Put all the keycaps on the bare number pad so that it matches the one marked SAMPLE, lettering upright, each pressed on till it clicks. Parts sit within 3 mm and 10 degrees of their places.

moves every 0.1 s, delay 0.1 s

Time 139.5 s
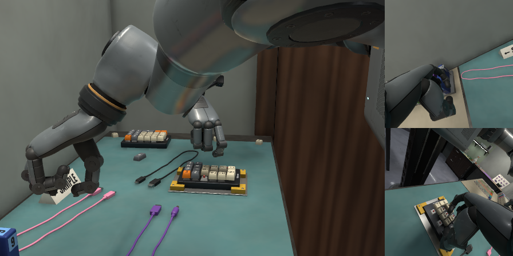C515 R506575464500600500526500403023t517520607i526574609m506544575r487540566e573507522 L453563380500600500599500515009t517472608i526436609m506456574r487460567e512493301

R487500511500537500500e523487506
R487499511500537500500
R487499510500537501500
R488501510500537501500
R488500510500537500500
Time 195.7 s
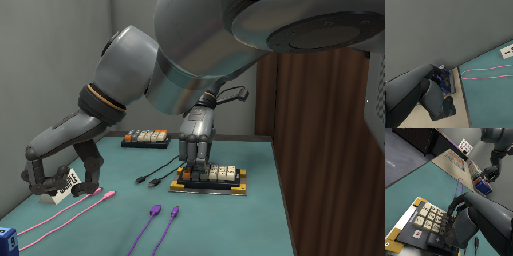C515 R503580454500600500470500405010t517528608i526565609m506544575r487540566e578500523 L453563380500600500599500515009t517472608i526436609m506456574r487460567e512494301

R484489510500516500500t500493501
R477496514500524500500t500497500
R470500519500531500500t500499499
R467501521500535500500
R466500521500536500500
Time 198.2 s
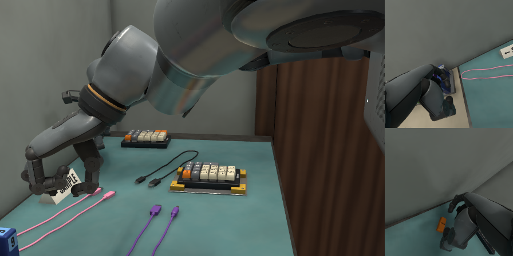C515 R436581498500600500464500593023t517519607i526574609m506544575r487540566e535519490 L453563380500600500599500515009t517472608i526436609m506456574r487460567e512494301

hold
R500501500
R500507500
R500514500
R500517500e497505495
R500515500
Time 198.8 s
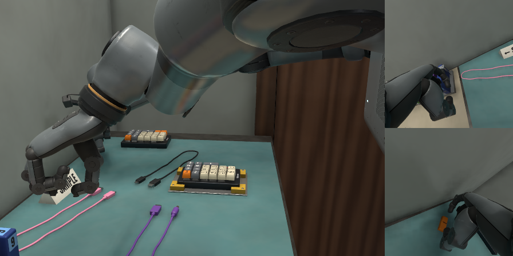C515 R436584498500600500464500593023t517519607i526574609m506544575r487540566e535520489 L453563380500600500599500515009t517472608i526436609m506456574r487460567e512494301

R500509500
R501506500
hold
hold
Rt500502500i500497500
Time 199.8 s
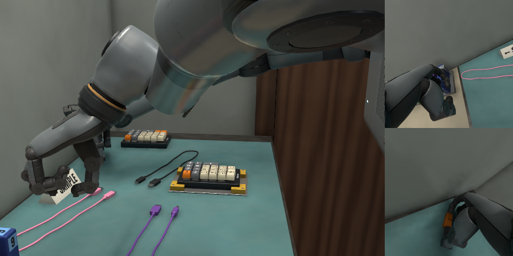C515 R436589498500600500464500593018t517522608i526570609m506544575r487540566e534522488 L453563380500600500599500515009t517472608i526436609m506456574r487460567e512494301

Rr500500497
R500496500t501503499i500497499m500500497
R500491500i500496500m500500497r500500497
R500485500m500500497r500500497
R500482500m500500497
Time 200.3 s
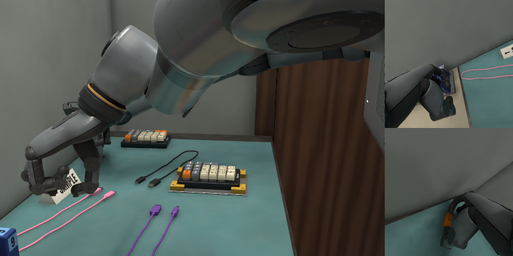C515 R435586498500600500463500593018t518522607i526570609m506544571r487540563e535521489 L453563380500600500599500515009t517472608i526436609m506456574r487460567e512494301

R500487500m500500497r500500497
hold
hold
Ri500496498m500500498r500501499
R501499500
R503491499500497500500
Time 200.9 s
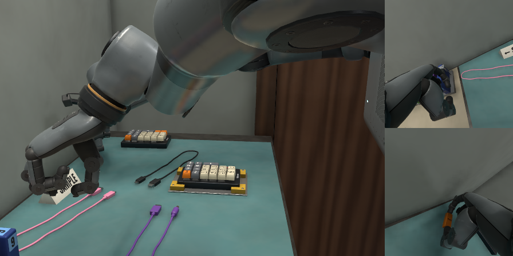C515 R435582498500600500464500593018t518523607i526569609m506544567r487541559e535519490 L453563380500600500599500515009t517472608i526436609m506456574r487460567e512494301

R506484498500492500500
R510483496500485500500
R515488494500479500500e521487531
R520493492500473500500e529488535
R523497491499470500500e532490534
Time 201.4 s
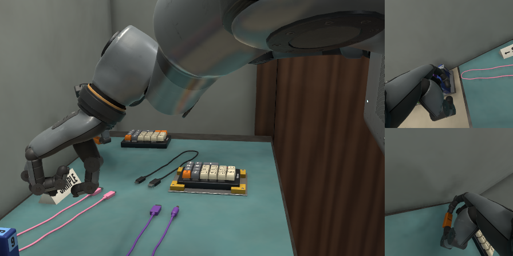C515 R439576496500600501445499584018t518523607i526569609m506544566r487541559e541515500 L453563380500600500599500515009t517472608i526436609m506456574r487460567e512494301

R524499491499468500500e534492531
R523499490499468500500e533493526
R523500490499468500500e529492521
R523499490499468500500e527489518
R523499490499468501500
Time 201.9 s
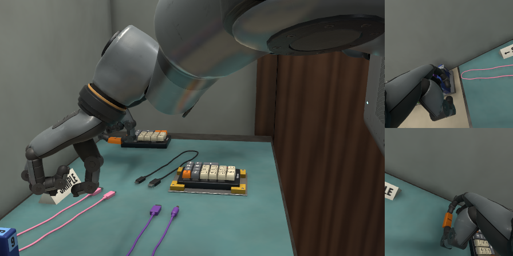C515 R452576491500600501408500540018t518523607i526569609m506544566r487541559e558510515 L453563380500600500599500515009t517472608i526436609m506456574r487460567e512494301

R523501490499467501500
R522499491500467500500
R523500491500468500500
R523499491499468500500
R522499491499468500500
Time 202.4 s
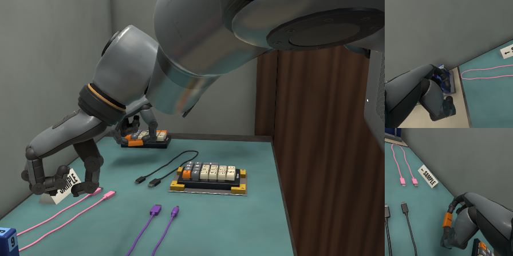C515 R464576485500600501402500481018t518523607i526569609m506544566r487541559e570505521 L453563380500600500599500515009t517472608i526436609m506456574r487460567e512494301

R522499491500468500500
R522500490500468500500
R522500491500468500500
R522500491499468500500
R523500490499468499500e497504499
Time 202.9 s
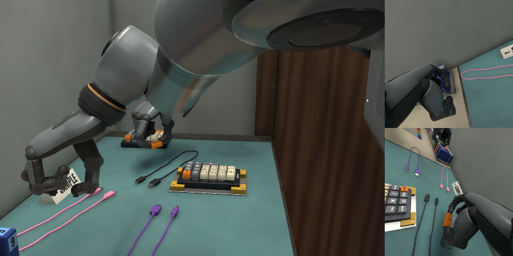C515 R476576480499600501429500430018t518523607i526569609m506544566r487541559e574502522 L453563380500600500599500515009t517472608i526436609m506456574r487460567e512494301

R523500490500467499500
R522500490500467500500
R522500490500468499500
R523500490500468499500
R523500490500468499500t499502499e489503496
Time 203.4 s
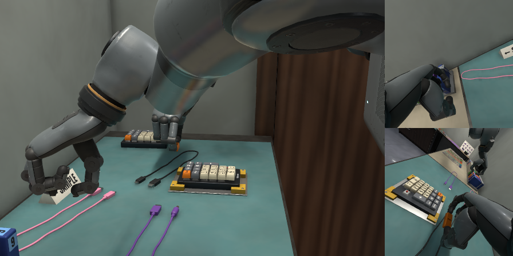C515 R488576475499600501481500402018t518523607i526569609m506544566r487541559e573505522 L453563380500600500599500515009t517472608i526436609m506456574r487460567e513494301

R522500490500467499500e487502495
R522500489500467499500e487504495
R523501490500468499500e489503495
R523501490500468500500
R523500490500468500500
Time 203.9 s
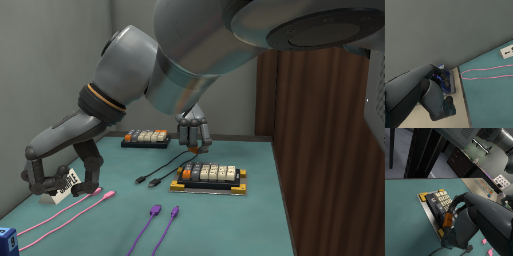C515 R501576469500600500540500408018t516523607i526569609m506544566r487541559e568507520 L453563380500600500599500515009t517472608i526436609m506456574r487460567e512494301

R523500490500468499500
R523500490500468499500
R523500490500468500500e490499496
R521500491500471500500
R518500492500475499500
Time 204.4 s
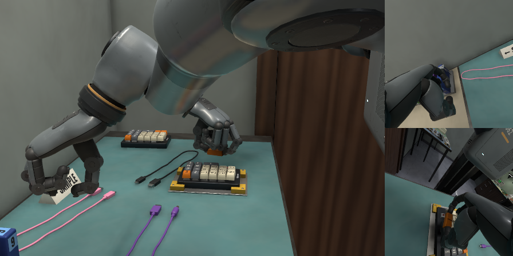C515 R513576464499600500584500447018t516523607i526569609m506544566r487541559e563508518 L453563380500600500599500515009t517472608i526436609m506456574r487460567e512494301

R513506494501483499500
R507511497500490500500
R503510499500495500500
R501506499
hold
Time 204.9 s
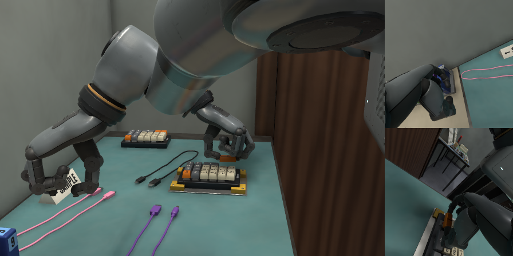C515 R518579461500600500596500473018t516523607i526569609m506544566r487541559e561510516 L453563380500600500599500515009t517472608i526436609m506456574r487460567e512494301

hold
hold
R500501501500503500500
R500503501500505500500
R500503501
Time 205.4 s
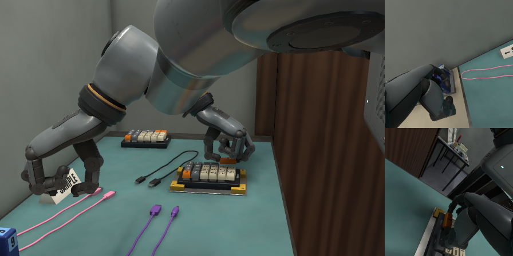C515 R519580461500600500596500470018t516523607i526569609m506544566r487541559e561510516 L453563380500600500599500515009t517472608i526436609m506456574r487460567e512494301

R500503501
R500502500
Rt501502499i500497499
R500501500t500501500i500499500
Rt500499500i500501500
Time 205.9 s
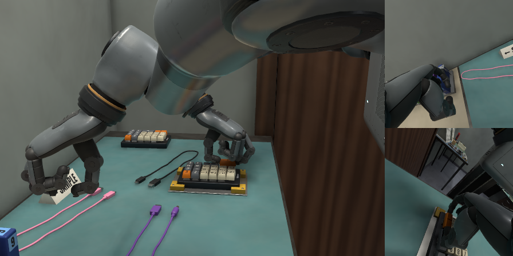C515 R518581461500600500595500469018t517523607i526570609m506544566r487541559e561511517 L453563380500600500599500515009t517472608i526436609m506456574r487460567e512494301

Rt500498500i500501500
Rt500497500i500502500
Rt500497500i500502500
Ri500502500
Rt500498500
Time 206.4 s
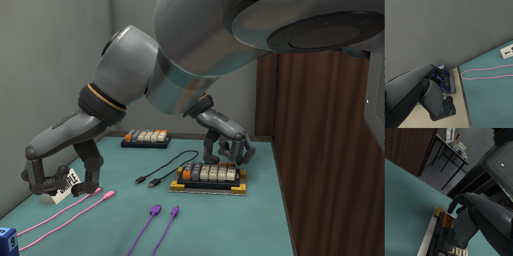C515 R518581461500600500595500469022t516520607i526572609m506544566r487541559e561511517 L453563380500600500599500515009t517472608i526436609m506456574r487460567e512494301

hold
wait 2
R500498500
R499496500
R493496500t500501501m500500503r500499502
R487497500m500500506r500499505
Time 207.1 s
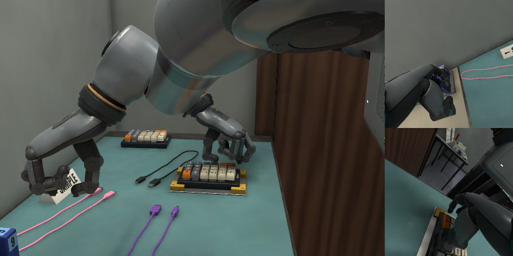C515 R518580462500600500595500469024t516518607i526573609m506544566r487541559e561511517 L453563380500600500599500515009t517472608i526436609m506456574r487460567e512494301

R486500500t501501500m500500506r500499506
R488502500m500500505r500500505
R494504501m500500504r500500503
R498505500r500500502
R500504500i500501500
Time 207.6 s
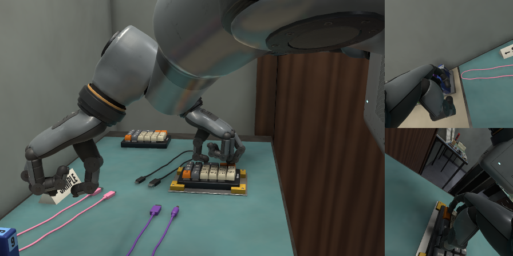C515 R512581462500600500595500469022t517519607i526573609m506544574r487540566e557512514 L453563380500600500599500515009t517472608i526436609m506456574r487460567e512494301

R500502500
R500497500
R501491501t500502501i500498501
R502486505500503500500t500505500i500495500e506488505
R504484511500506500500
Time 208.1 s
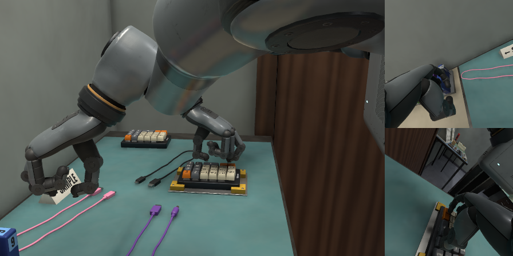C515 R513579462500600500595500469022t517520608i526572609m506544575r487540566e558512514 L453563380500600500599500515009t517472608i526436609m506456574r487460567e512494301

R507485521500512500500i500495500
R510484531500517500500t500502500i500495500
R513480541500522500500
R515474545500525500500t500502500
R516471547500526499500t500503500i500499500
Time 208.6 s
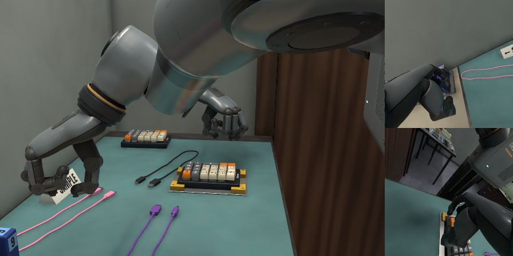C515 R518569477499600500581500442013t517525608i526565609m506544575r487540566e572504521 L453563380500600500599500515009t517472608i526436609m506456574r487460567e513494301

R516470546500526499500t500503500
R514473542500523499500t500500499i500497499m500500499r500500499
R511478536500520499500t500501500i500499500m500500501r500500501
R508484525500514499500i500498499m500499500r500501500
R505490515500509500500i500501500m500500501r500500501
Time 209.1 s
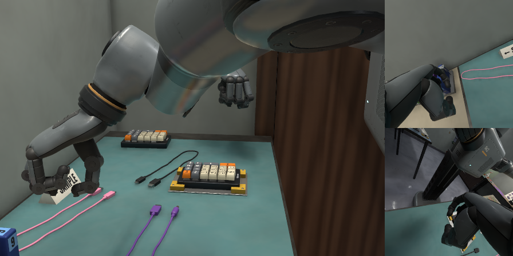C515 R526555499500600500550500413009t517528607i525563609m506544575r487540567e595493524 L453563380500600500599500515009t517472608i526436609m506456574r487460567e512494301

R502496507
R500499502
hold
hold
hold
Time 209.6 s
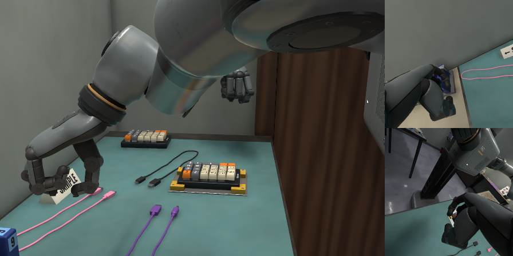C515 R527553502500600500545500411009t518528608i525564609m506544575r487540567e598492524 L453563380500600500599500515009t517472608i526436609m506456574r487460567e513494301

hold
hold
hold
hold
hold
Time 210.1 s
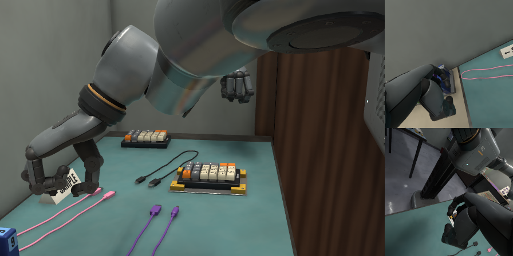C515 R527553502500600500545500411009t518528608i525564609m506544575r487540567e598492524 L453563380500600500599500515009t517472608i526436609m506456574r487460567e512494301

hold
hold
hold
hold
hold
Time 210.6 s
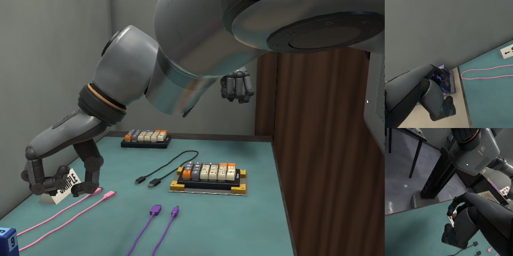C515 R527553502500600500545500411009t518528608i525564609m506544575r487540567e598492524 L453563380500600500599500515009t517472608i526436609m506456574r487460567e512494301

done
